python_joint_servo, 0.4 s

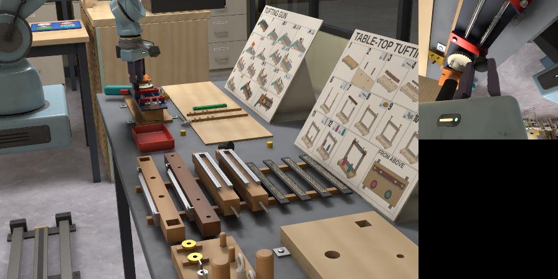R joints -15 35 22 132 -46 23 -72, 378 199 859, 0 0 -100, -68 -73 0, 24. Torso joints 523. Base. Camera 177 -1373 1218, 24 91 -33, 96 -27 -4
arm.servo_j([-0.257, 0.610, 0.380, 2.301, -0.803, 0.396, -1.248])
arm.gripper.move(0.024)
torso.move(0.523)
base.move(0.000, 0.000, 0.000)

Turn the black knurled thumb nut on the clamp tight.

arm.servo_j([-0.418, 0.589, 0.209, 2.293, -0.465, 0.334, -0.617])
arm.gripper.move(0.015)
